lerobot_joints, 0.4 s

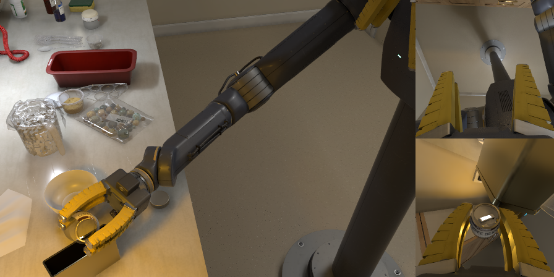R joints 56 2 -45 48 41 4 -22, 933 44 153, 86 50 11, -45 85 -28, 52. L joints 125 31 -78 120 -91 122 -131, 351 102 431, 0 0 -100, -8 -100 0, 110. Camera 883 523 789, -30 -66 -69, -91 41 0
{"right_j1.pos": 56.2, "right_j2.pos": 2.0, "right_j3.pos": -45.3, "right_j4.pos": 48.0, "right_j5.pos": 41.0, "right_j6.pos": 3.8, "right_j7.pos": -21.9, "right_grip.pos": 47, "left_j1.pos": 124.8, "left_j2.pos": 31.1, "left_j3.pos": -77.9, "left_j4.pos": 120.5, "left_j5.pos": -90.7, "left_j6.pos": 122.2, "left_j7.pos": -130.9, "left_grip.pos": 100}

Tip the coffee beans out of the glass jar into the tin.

{"right_j1.pos": 59.9, "right_j2.pos": 11.1, "right_j3.pos": -54.6, "right_j4.pos": 60.5, "right_j5.pos": 38.7, "right_j6.pos": -8.3, "right_j7.pos": -25.2, "right_grip.pos": 38, "left_j1.pos": 124.8, "left_j2.pos": 31.1, "left_j3.pos": -77.8, "left_j4.pos": 120.5, "left_j5.pos": -90.7, "left_j6.pos": 122.2, "left_j7.pos": -130.9, "left_grip.pos": 100}
